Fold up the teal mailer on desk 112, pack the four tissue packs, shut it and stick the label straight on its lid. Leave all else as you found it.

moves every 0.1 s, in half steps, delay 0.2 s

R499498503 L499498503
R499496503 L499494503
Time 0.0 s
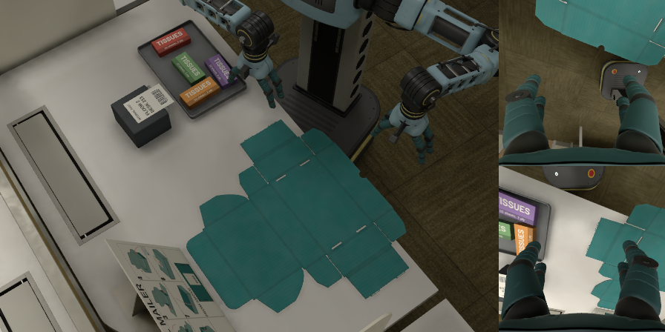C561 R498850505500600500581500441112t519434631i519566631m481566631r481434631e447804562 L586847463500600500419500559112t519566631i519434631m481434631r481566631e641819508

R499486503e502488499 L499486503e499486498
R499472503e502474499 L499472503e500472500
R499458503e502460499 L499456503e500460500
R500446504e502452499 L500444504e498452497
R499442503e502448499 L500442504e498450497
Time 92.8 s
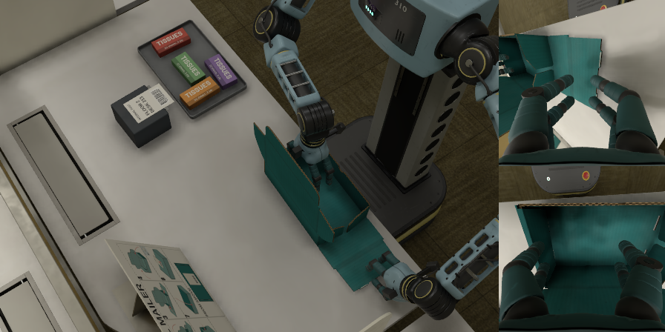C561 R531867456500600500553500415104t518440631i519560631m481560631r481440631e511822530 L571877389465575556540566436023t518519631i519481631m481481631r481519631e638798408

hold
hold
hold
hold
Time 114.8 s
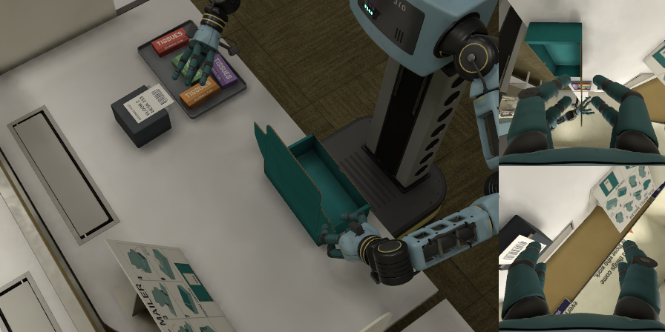C561 R456840505457543421532425442112t518434631i519566631m481566631r481434631e503787616 L543834399464571561415502448030t519523631i519477631m481476631r481523631e628799405

R531596595588484489500
R541580587583468487500
R549564578574460481500
R554550570565458477500
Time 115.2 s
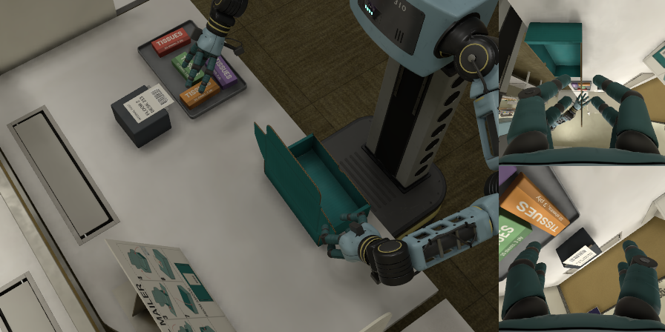C561 R457857520453573450516452414112t518434631i519566631m481566631r481434631e502789615 L543835399464571561415502448030t519523631i519477631m481476631r481523631e628799405

R555538561552458475500
R553528548541460474500
R547520538533466477500
R537512529524474482500
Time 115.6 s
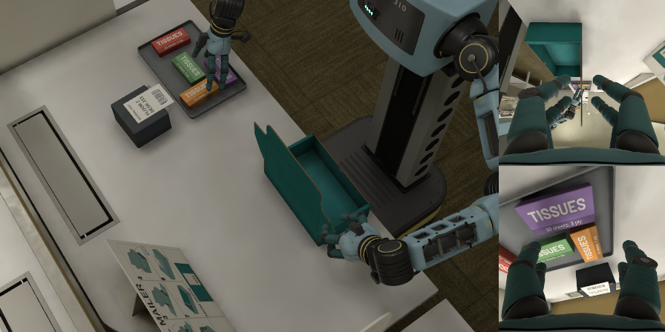C561 R467870535473594480537491408112t518434631i519566631m481566631r481434631e502790614 L543835399464571561415502448030t519523631i519477631m481476631r481523631e628799405

R524506518515484487500
R513502511
hold
hold
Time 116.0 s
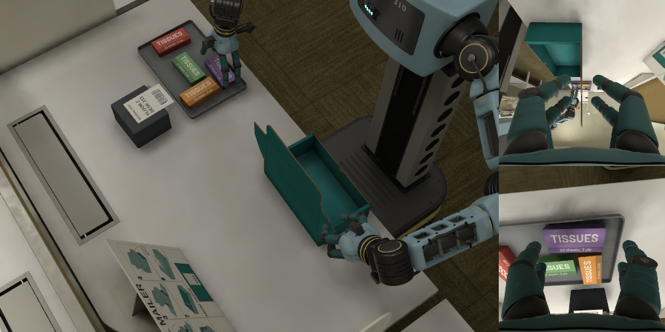C561 R474873541487599492552500414112t518434631i519566631m481566631r481434631e501791614 L543835399464571561415502448030t519523631i519477631m481476631r481523631e628799405

hold
R495516507
R492532514
R494540513
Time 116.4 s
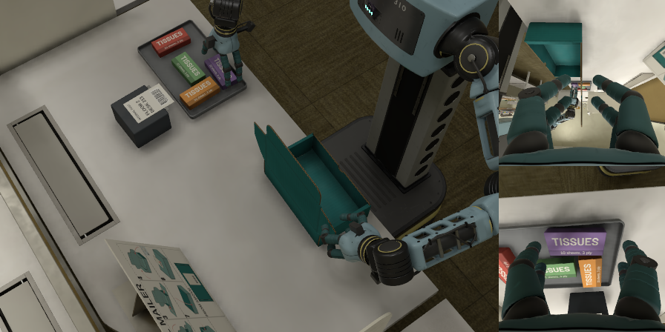C561 R474873541488599493553500415112t518434631i519566631m481566631r481434631e501791614 L543835399464571561415502448030t519523631i519477631m481476631r481523631e628799405

R498538508
R500534504
R501530502
R501520502
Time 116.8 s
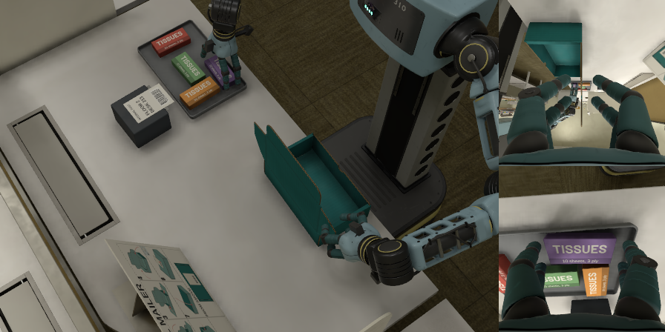C561 R473879543488599493553500415112t518434631i519566631m481566631r481434631e501793613 L543834399464571561415502448030t519523631i519477631m481476631r481523631e628799405

hold
hold
hold
hold
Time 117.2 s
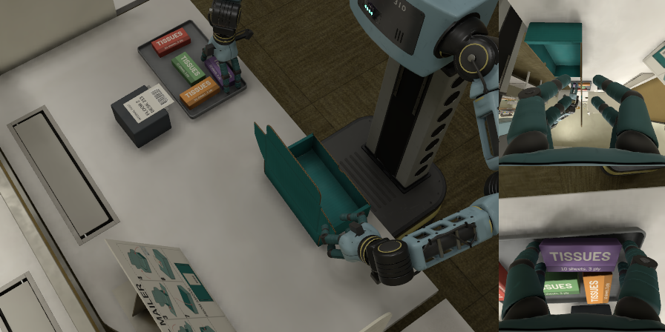C561 R473883543488599493553500415112t518434631i519566631m481566631r481434631e501795612 L543835399464571561415502448030t519523631i519477631m481476631r481523631e628799405

hold
R500498500
hold
hold
R500498500
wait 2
Rt500504500i500495500m500495500r500505500
R501500502
R501502502t500504500
Rt500504499i500496499m500497499r500504499
Rt500504500i500501500m500496500r500504500
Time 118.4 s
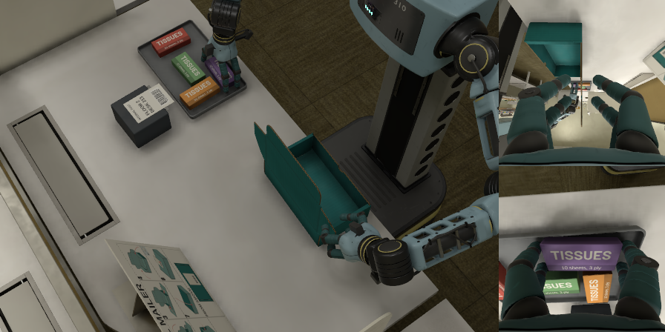C561 R473883543488599493553500415108t518438632i519562632m481562632r481438632e501795612 L543835399464571561415502448030t519523631i519477631m481476631r481523631e628799405

R503492501t500498500m500496500r500499500
R506460494t500502501i500494502m500496502r500504502
R512428484t500507502i500488503m500491503r500510503
R531428453t500512502i500483503m500487503r500517503
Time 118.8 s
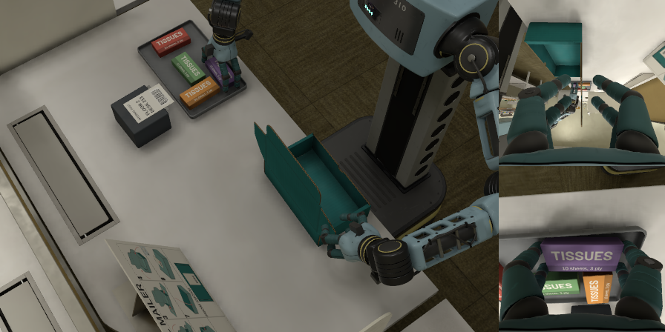C561 R473883543488599493553500415107t518440631i519563631m481560631r481440631e501795612 L543835399464571561415502448030t519523631i519477631m481476631r481523631e628799405

R550448423500498500500m500486502 L503498501
R563466400
R568474392
R569476391
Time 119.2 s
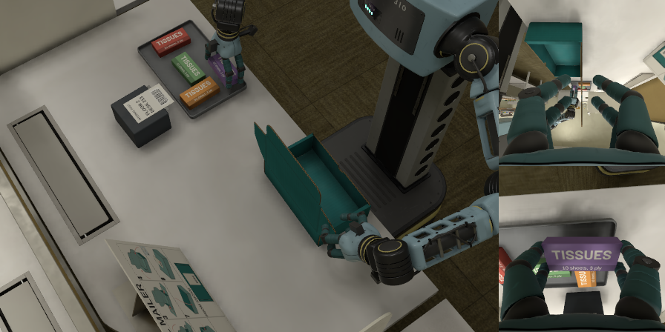C561 R476873538488599493552500415101t518442632i519559632m481558632r481442632e500795611 L543834399464571561415502448030t519523631i519477631m481476631r481523631e628799405

R569474391
R569474391
R569474391
R569476391
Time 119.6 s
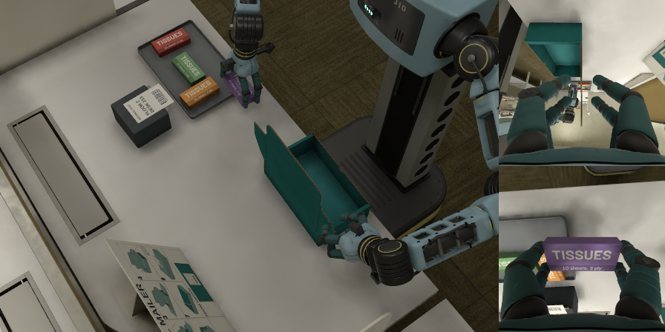C561 R489868517488599493553500415100t518443632i519559632m481558632r481442632e497810597 L543834399464571561415502448030t519523631i519477631m481476631r481523631e628799405

R568476392
R569476394
R571478395497498499500
R574482396
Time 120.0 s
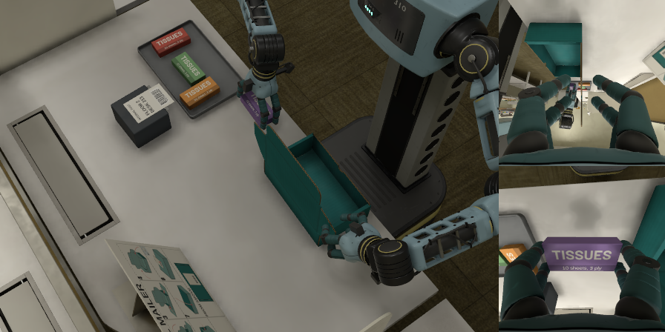C561 R500864497488599493553501415100t518443632i519559632m481558632r481442632e496820576 L543834398464571561415502448030t519523631i519477631m481476631r481523631e628799405

R573486394
R568494392
R561502389
R555508386
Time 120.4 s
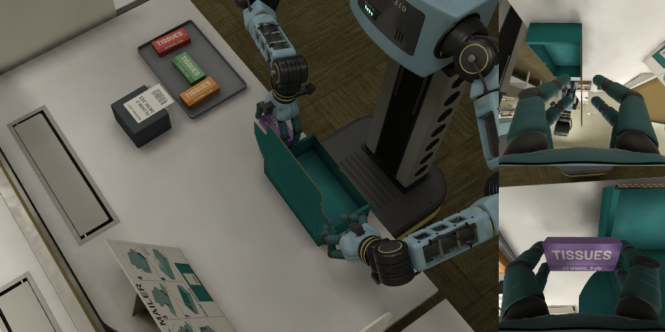C561 R513860478488599493554500416100t518443632i519559632m481558632r481442632e500824554 L543834398464571561415502448030t519523631i519477631m481476631r481523631e628799405

R552512385
R549514384
R547514393
R534508426
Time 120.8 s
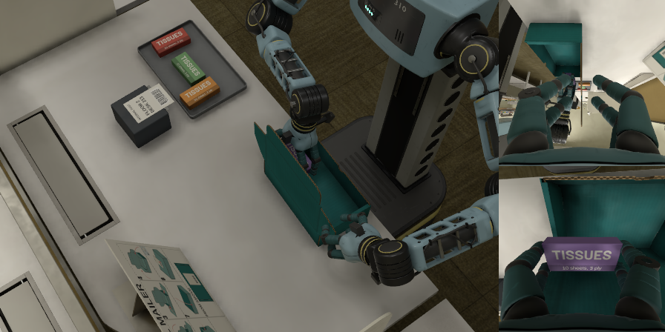C561 R522861460488599493554501416100t518443632i519559632m481558632r481442632e508822534 L543834398464571561415502448030t519523631i519477631m481476631r481523631e628799405

R516504463
hold
hold
hold
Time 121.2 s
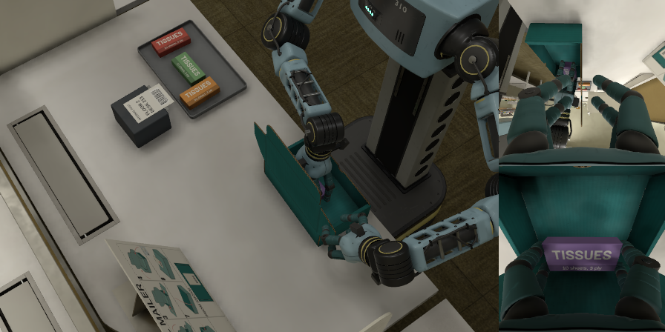C561 R530863443488599493554501416100t518443632i519559632m481558632r481442632e517817521 L543835398464571561415502448030t519523631i519477631m481476631r481523631e628799405

hold
hold
R502532503
R502566503
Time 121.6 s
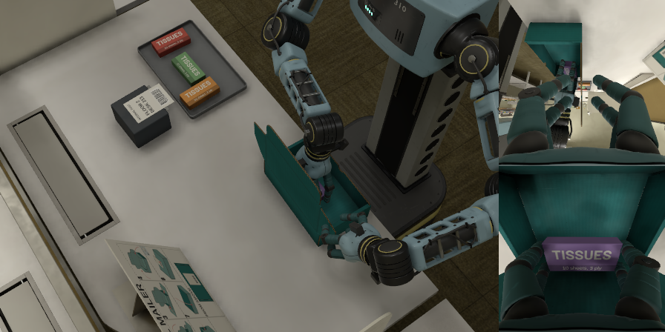C561 R529863443488599492554500416100t518443632i519559632m481558632r481442632e516818521 L543834398464571561415502448030t519523631i519477631m481476631r481523631e628799405

R502590503
R501588502
R502570503
R500548504
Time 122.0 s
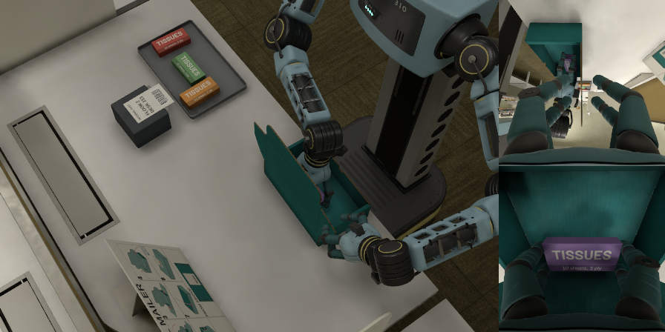C561 R529873443488599492554500416100t518443632i519559632m481558632r481442632e518820522 L543834398464571561415502448030t519523631i519477631m481476631r481523631e628799405

R500526504
hold
hold
R501502502
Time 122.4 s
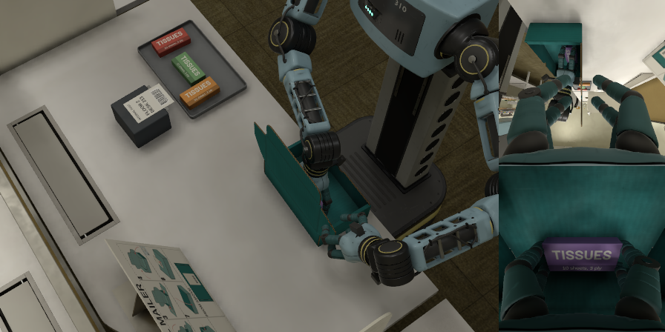C561 R530883443488599492554500416100t518443632i519559632m481558632r481442632e521822522 L543834398464571561415502448030t519523631i519477631m481476631r481523631e628799405

hold
Rt500506501i500489502m500490502r500510502
Rt500502501i500496501m500497501r500503501
R499500503t500499500i500501500m500501500r500499500
R499498503t500497500i500503500m500503500r500497500
R499490503t500496500i500504500m500505500r500496500
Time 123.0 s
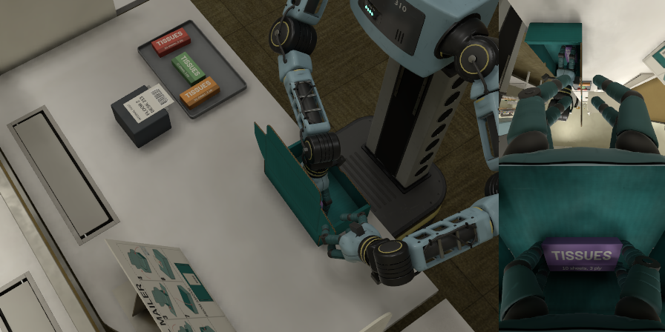C561 R530883443488599493554500416101t518442631i519559632m481558632r481442632e521822522 L543834398464571561415502448030t519523631i519477631m481476631r481523631e628799405

R501450502t500494500i500504500m500506500r500494500
R505410504i500504500r500496500
R517396513500506500500i500502500e478480494
R527406526498514501500
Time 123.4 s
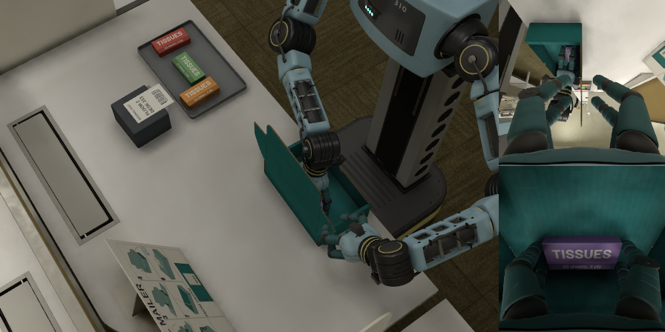C561 R529881443489599492554500416111t518436631i519564631m481564632r481437632e520822522 L543835398464571561415502448030t519523631i519477631m481476631r481523631e628799405

R524426553498524501500
R513440583497532499500r500499500
R492444606495536499500
R476440615495538499500e444512576
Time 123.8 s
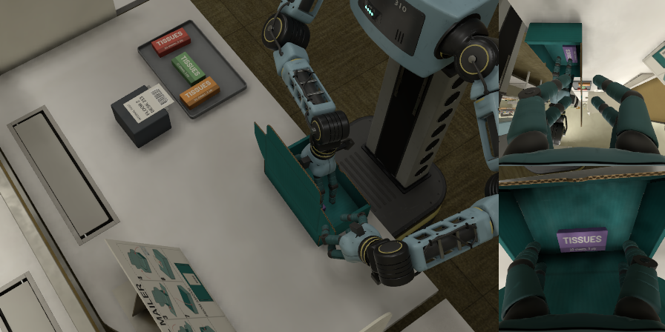C561 R533864446488599492548498412112t518434631i519566631m481566631r481435632e516820524 L543835398464570561415502448030t519523631i519477631m481476631r481523631e628799405

R466438618495538499500e425486575
R461440617497538499500e414464575
R452452613497538499500e410452581
R440468608499536498500e415442592
